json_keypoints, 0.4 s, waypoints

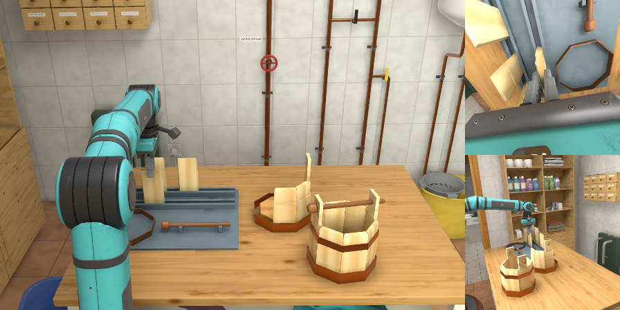R 745 73 131, 0 0 -100, -100 -7 0, 8. Camera -487 -275 829, 89 8 -46, 8 -100 -2
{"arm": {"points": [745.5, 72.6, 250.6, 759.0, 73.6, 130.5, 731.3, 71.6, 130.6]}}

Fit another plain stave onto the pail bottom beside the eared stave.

{"arm": {"points": [749.4, 38.6, 294.8, 759.2, 38.6, 174.8, 739.2, 38.5, 174.8]}}
